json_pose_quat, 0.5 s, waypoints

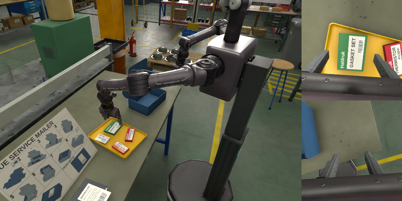R 460 -218 998, 22 1 -97, 5 -100 0, 56. L 523 396 930, 5 -22 -97, -97 -22 0, 99. Base. Camera -204 1014 1742, 48 -66 -58, -80 -60 3
{"right": {"position": [0.460, -0.218, 0.998], "rotation": [0.004, -0.993, -0.026, -0.112], "gripper": 0.056}, "left": {"position": [0.523, 0.396, 0.930], "rotation": [0.072, 0.777, -0.619, 0.091], "gripper": 0.099}, "base": [0.000, 0.000, 0.000]}

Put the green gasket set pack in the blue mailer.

{"right": {"position": [0.460, -0.218, 0.997]}, "left": {"position": [0.522, 0.398, 0.881], "rotation": [0.070, 0.777, -0.619, 0.088]}}
